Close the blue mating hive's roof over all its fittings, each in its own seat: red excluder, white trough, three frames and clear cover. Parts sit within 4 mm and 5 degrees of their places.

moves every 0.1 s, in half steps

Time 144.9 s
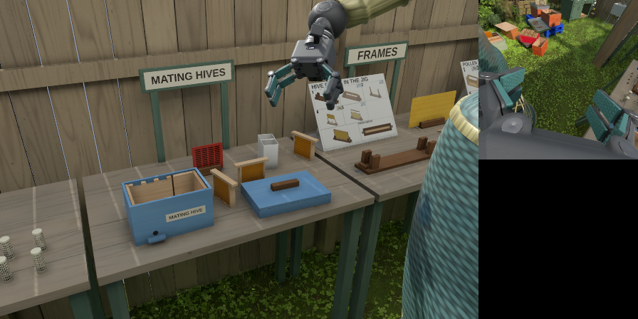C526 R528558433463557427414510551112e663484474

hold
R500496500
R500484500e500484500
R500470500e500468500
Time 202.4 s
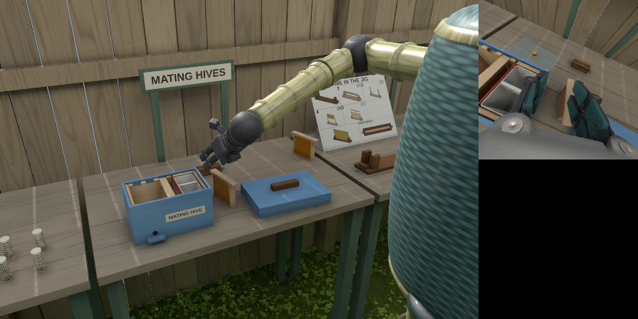C526 R481629514458567561582500557048e595558548

R564514538500490498500
R540520530
R520518518500498500500
R506508506
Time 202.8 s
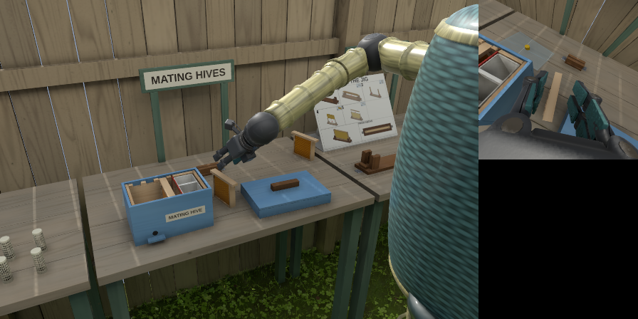C526 R489632519456567559580500560048e607558553

hold
hold
hold
R490522512
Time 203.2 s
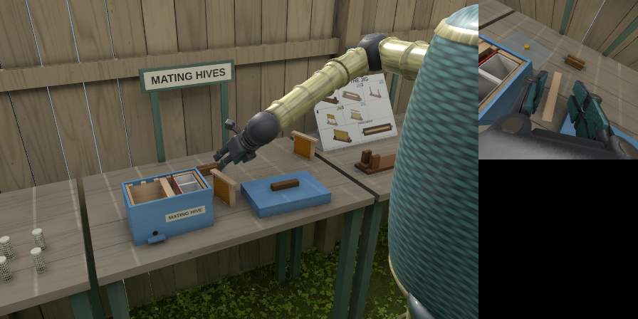C526 R489632520456567560580500560048e608558553

R480544524
R478558526
R482558520500502500500
R490546510
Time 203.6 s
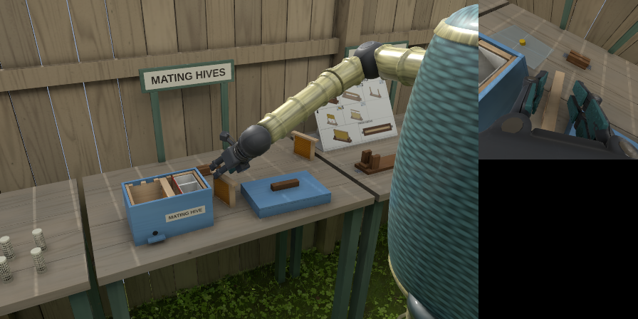C526 R485644525457567560581499559048e605564552

R496530502
R500514500
hold
hold
hold
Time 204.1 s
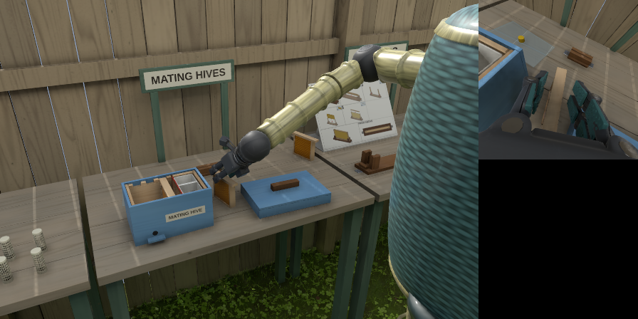C526 R485647525457567560581499559048e605566551

R500498498500500500467
hold
hold
hold
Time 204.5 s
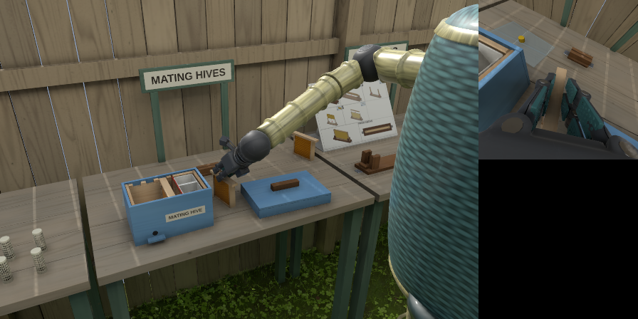C526 R485647525457567560581500559021e605566551

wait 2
R500496500
R500478500
R498454500
R494426496500504500500
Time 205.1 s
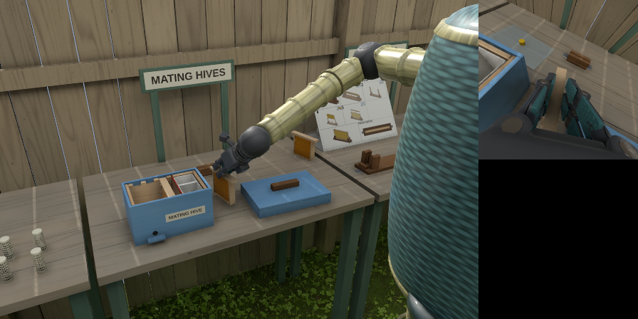C526 R484642525456567560581500559021e605563552

R492408492500506500500e494460500
R482400486500508500500
R474402482500510498500
R460408474502510498500
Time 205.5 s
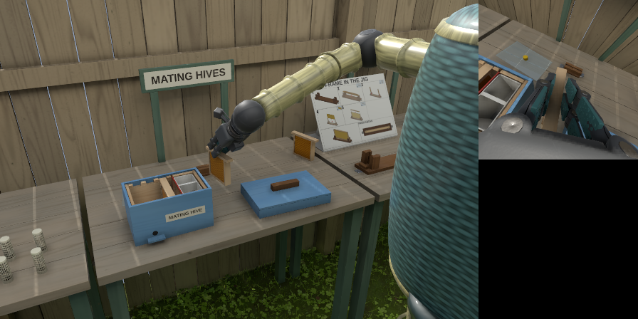C526 R481622523460567562584500554021e602553551

R448416466502508500500
R436432458500508500500
R426446453500510500500
R418466449500510500500
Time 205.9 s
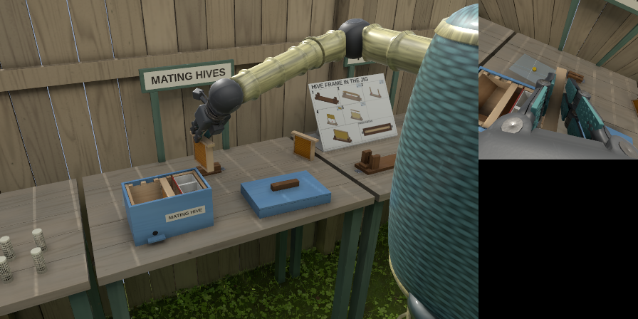C526 R468606514465568565588499548021e585545544

R414482445502508500500
R412496443502508502500
R412506443500508502500e410520439
R416516445500508502500
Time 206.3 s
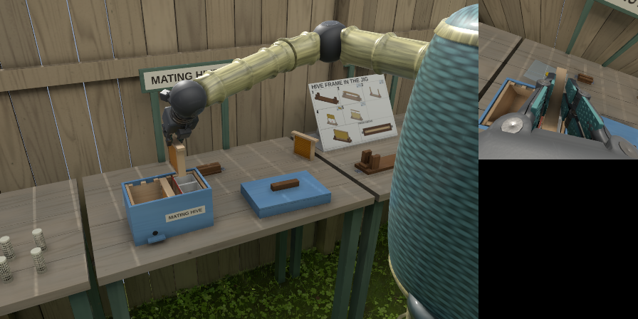C526 R448604502469567567591499542021e564547531

R422522449500506500500
R438520458
R458518470
R482510486500500502500
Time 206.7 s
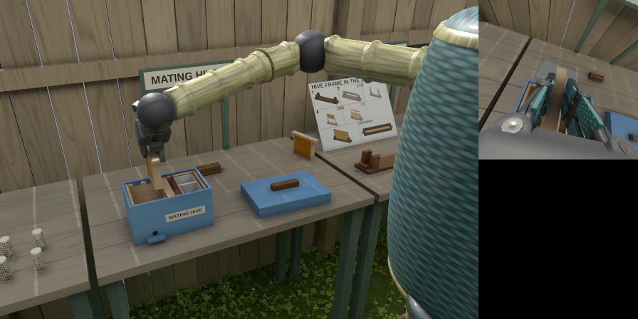C526 R434609493472567568592499539021e550550519

R496504498
hold
hold
hold
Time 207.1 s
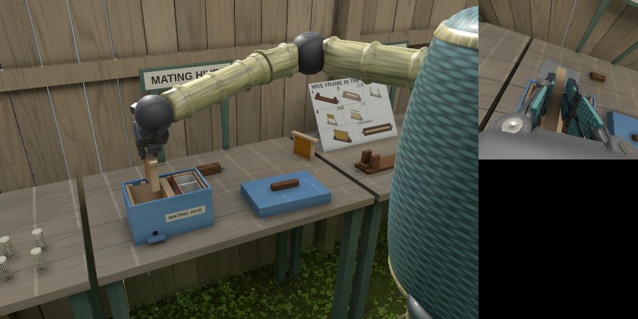C526 R434609492471567568592499539021e550551518

hold
R502500502
hold
R502500500
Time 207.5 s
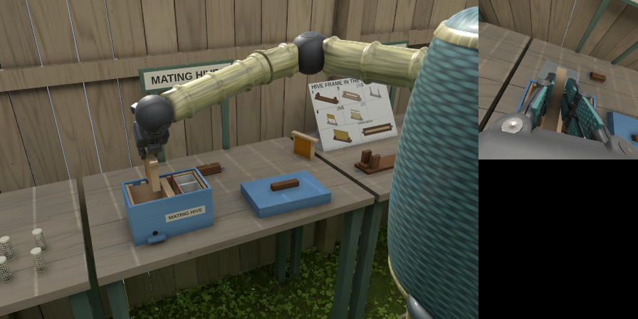C526 R434609493471567568592499539021e550551519

hold
hold
hold
R500514498
R500526498
